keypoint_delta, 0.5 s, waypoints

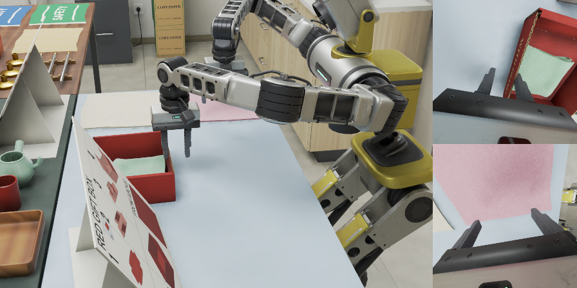R 19 673 1534, 0 100 0, 99 0 15, 108. L -100 671 1200, -1 100 0, -98 -1 -18, 41. Base. Camera 739, 0 48 88, 100 1 0

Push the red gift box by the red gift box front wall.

R499501501501499497500499500 L562500510500499501492501499 B499500500
